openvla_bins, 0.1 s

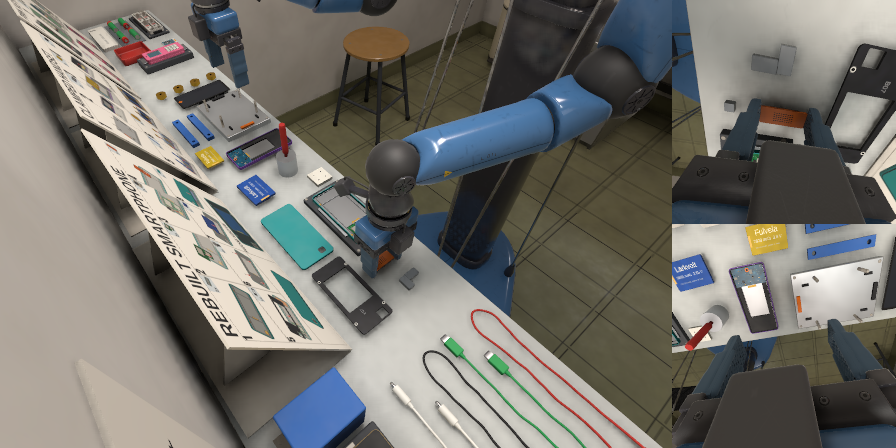R -222 -319 802, 2 63 78, -63 -60 50, 94. L 83 64 697, 3 62 78, -78 50 -37, 51. Base. Camera 605, -2 -63 -78

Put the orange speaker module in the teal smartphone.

128 128 128 128 128 128 255 128 128 128 128 128 128 119 128 128 128
